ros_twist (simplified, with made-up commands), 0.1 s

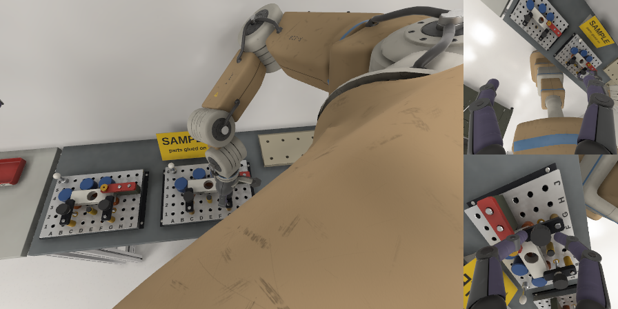R 218 -215 90, 1 0 -100, -41 91 -1, 40, tips 0 -29 146, 0 28 146. L 402 77 527, 0 0 -100, 0 -100 0, 126, tips 0 75 146, 0 -74 147. Base. Head -49 60. Camera 59 -52 720, 33 -37 -87, -75 -66 0

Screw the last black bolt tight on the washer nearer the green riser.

right_twist: {linear: {x: 0.000, y: 0.000, z: 0.000}, angular: {x: 0.00, y: 0.00, z: 0.00}}
right_gripper: {position: 0.030}
right_thumb: {thumb_x: 0.000, thumb_y: 0.010, thumb_z: 0.000}
right_index: {index_x: 0.000, index_y: -0.010, index_z: 0.000}
left_twist: {linear: {x: 0.000, y: 0.000, z: 0.000}, angular: {x: 0.00, y: 0.00, z: 0.00}}
left_gripper: {position: 0.126}
left_thumb: {thumb_x: 0.000, thumb_y: 0.000, thumb_z: 0.000}
left_index: {index_x: 0.000, index_y: 0.000, index_z: 0.000}
cmd_vel: {linear: {x: 0.000, y: 0.000}, angular: {z: 0.00}}
head: {pan: 0.00, tilt: 0.00}
